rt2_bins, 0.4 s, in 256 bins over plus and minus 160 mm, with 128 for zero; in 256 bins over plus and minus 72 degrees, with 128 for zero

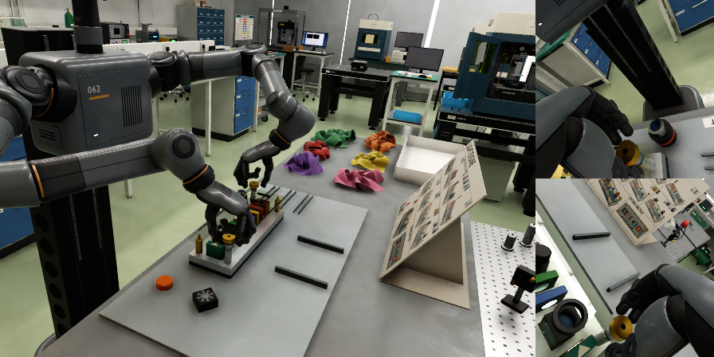R 539 -108 108, -1 -2 -100, 89 45 -1, 35, tips 17 21 124, 26 73 125, 6 73 124, -13 40 66. L 454 168 109, 0 1 -100, 88 47 0, 35, tips 16 -20 123, 26 -72 124, 6 -72 124, -13 -40 66. Base. Camera 888 -691 545, -38 83 -40, 89 44 7

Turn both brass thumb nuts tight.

0 128 128 128 128 129 204 163 128 128 128 128 128 128 128 128 128 128 128 128 128 127 129 128 127 205 163 128 128 128 128 128 128 128 128 128 128 128 128 128 128 128
